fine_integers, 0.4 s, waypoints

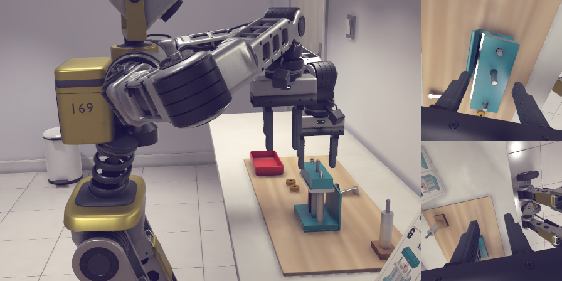R 317 -266 293, 0 0 -100, -100 0 0, 37. L 449 -9 159, 0 1 -100, -100 1 0, 63. Base. Camera 140 -1178 581, 5 96 -29, 100 -6 -3
31712,-26595,29330,22179,-22232,61,3693,44893,-948,15916,-22127,22253,97,6311,0,0,0

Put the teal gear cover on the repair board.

31701,-26598,29333,22180,-22232,63,3693,44876,-939,13454,-22113,22249,79,6311,-1,0,0
